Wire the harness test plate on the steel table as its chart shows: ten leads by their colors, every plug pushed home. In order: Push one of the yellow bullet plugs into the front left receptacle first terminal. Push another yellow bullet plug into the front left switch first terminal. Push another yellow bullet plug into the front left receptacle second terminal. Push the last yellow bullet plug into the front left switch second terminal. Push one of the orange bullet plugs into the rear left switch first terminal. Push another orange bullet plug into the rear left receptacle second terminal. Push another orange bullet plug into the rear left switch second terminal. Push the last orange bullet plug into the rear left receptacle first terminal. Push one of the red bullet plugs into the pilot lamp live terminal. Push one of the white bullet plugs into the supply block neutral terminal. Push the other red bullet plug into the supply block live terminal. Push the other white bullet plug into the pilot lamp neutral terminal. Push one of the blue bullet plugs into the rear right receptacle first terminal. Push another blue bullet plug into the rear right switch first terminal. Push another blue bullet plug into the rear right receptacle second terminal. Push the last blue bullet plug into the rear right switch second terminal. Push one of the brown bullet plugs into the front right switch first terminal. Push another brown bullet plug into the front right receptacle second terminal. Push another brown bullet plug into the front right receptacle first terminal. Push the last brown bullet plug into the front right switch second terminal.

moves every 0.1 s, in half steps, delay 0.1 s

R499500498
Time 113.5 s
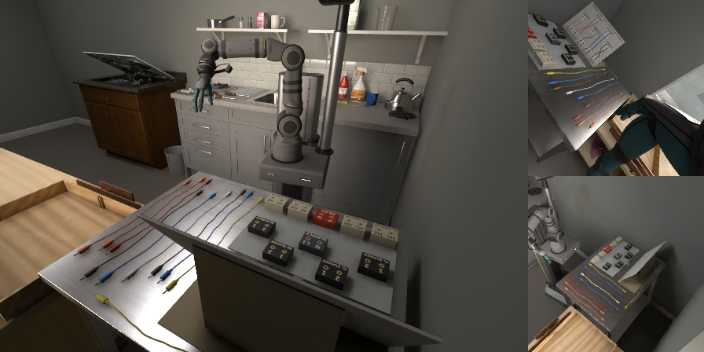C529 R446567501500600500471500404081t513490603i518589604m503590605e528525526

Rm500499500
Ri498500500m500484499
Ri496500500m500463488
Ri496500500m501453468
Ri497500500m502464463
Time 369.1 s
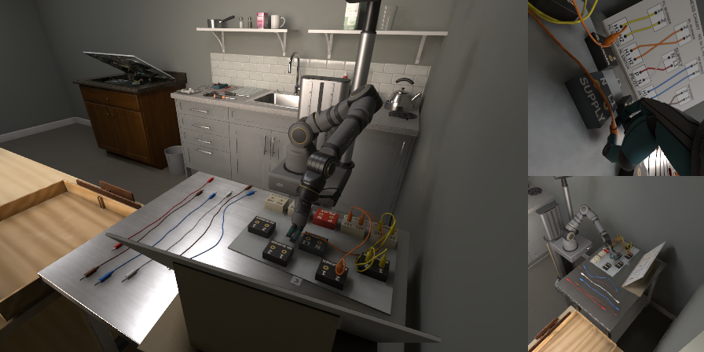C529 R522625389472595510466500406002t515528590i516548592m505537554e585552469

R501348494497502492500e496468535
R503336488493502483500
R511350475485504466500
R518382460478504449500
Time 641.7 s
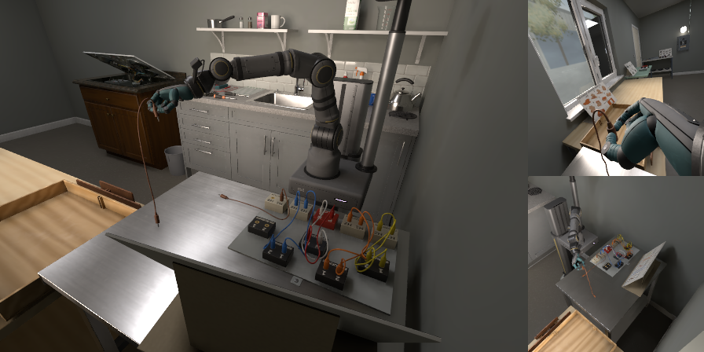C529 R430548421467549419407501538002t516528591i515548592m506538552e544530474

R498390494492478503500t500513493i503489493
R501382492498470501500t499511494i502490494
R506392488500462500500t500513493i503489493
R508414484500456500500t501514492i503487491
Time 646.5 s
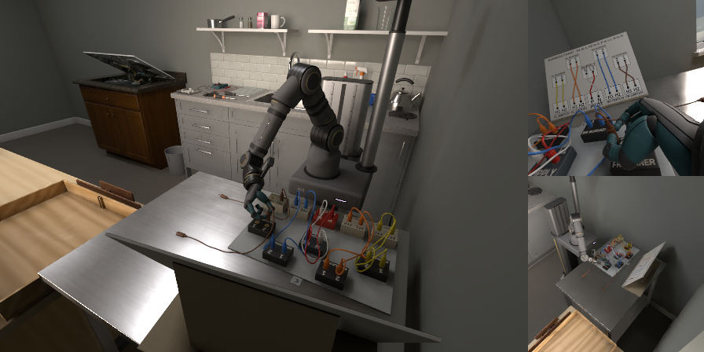C529 R506617396566546440433500426002t515528591i515548592m506538552e533536469

R496508501498500497500
R492514503496500495500
R492518503
R495516504
R498512501
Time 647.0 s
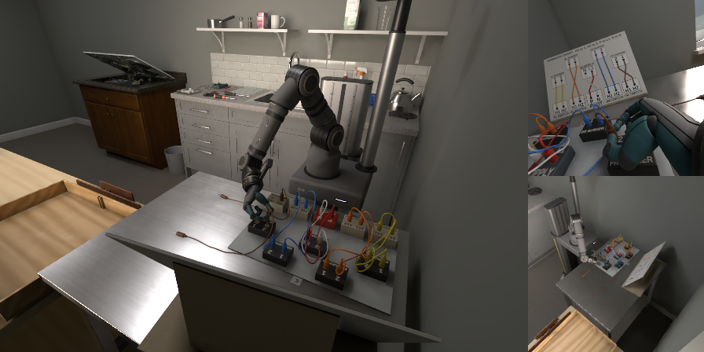C529 R505620396567544440433500426002t515528591i515548592m506538552e531538468

R498510501
hold
R500504500
Ri502492495
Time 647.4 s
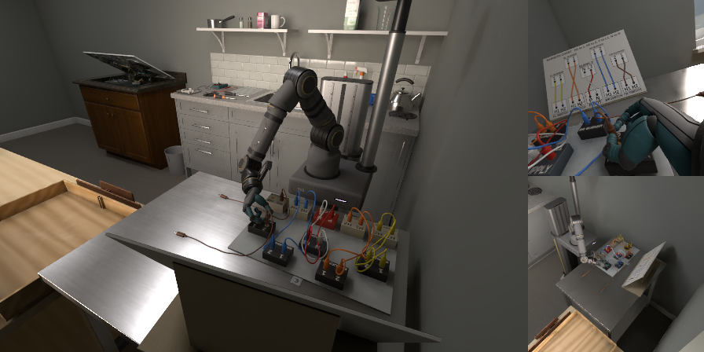C529 R505621396567544440433500426002t515528591i515548592m506538552e530539467

Rt500510495i502491494
Rt501512494i502489493
Rt501513493i502488492
Ri501489493
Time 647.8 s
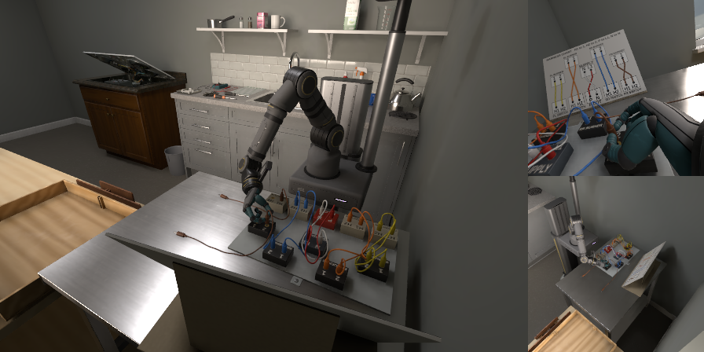C529 R506621397567544440433501426002t515528591i518547592m506538552e530539467

Ri500489493
Rt502515492i501487492
Rt501514492i501488492
Rt502515491i503487491
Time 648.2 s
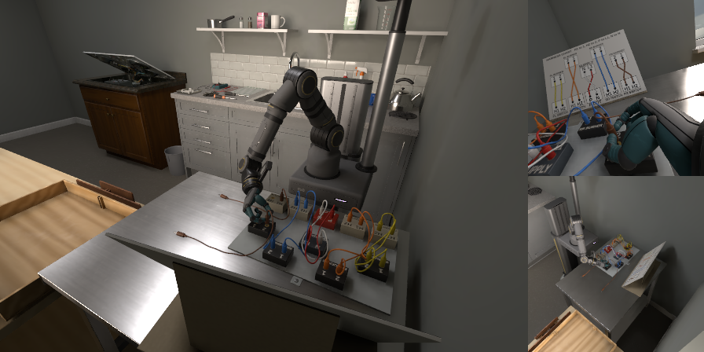C529 R505621396567544440433500426002t515528591i516548592m506538552e530539467

R500502500t502516490i503486490
R497506500t501512493i502489493
R497508500502500503500t500510495i501491495
R498508501507500507500t500512494i502490494
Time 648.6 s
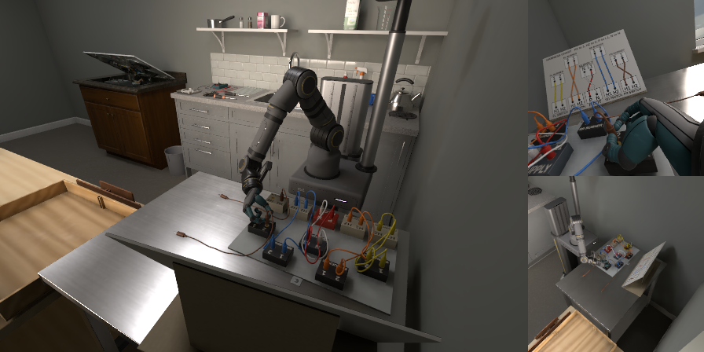C529 R505621396566544440433500426003t515528591i515548592m506538552e530539467

R500506500512500513500t501514493i503488493
R500504500514500517500t501515491i503487491
R500500500513500515500t501514492i503488492
Rt501515491i503487492
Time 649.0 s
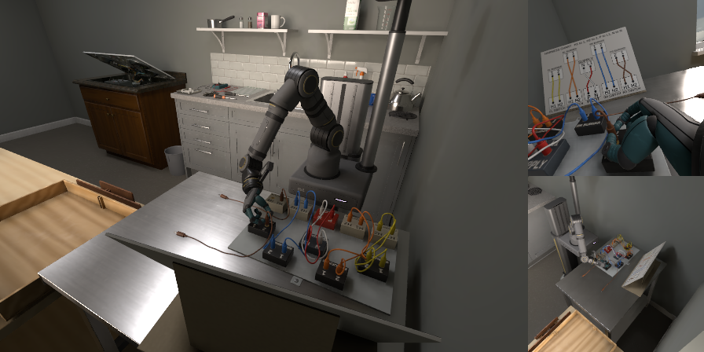C529 R505622396563553443433500426002t516528591i515548592m506538552e532537467

Rt500517490i503486491
hold
hold
hold
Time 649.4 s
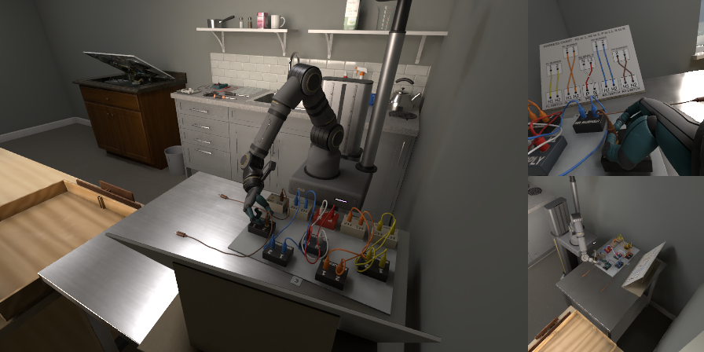C529 R505622397562555444433500426002t516528591i516548592m506538552e533537468

Rt500513493i502489493
Rt500505498i501496498
R497498500t500499500i500501500
Rt500498500
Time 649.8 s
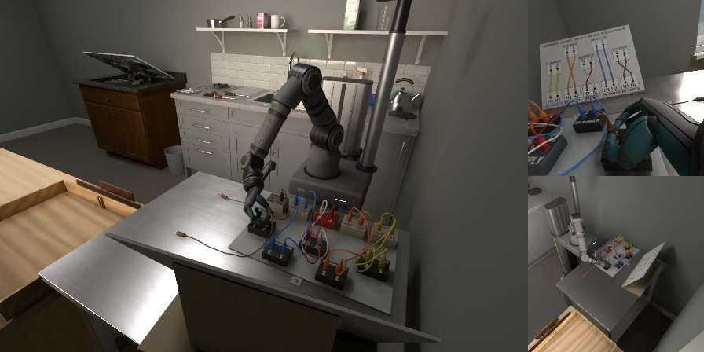C529 R505622397562555444433500426003t516528591i516548592m506538552e533537468

R499498498t500497500i499502500
R503500498501500502500t500497500i499503500
R507500500t500496500i499504500
R507502500t499498500i499505500m500499504
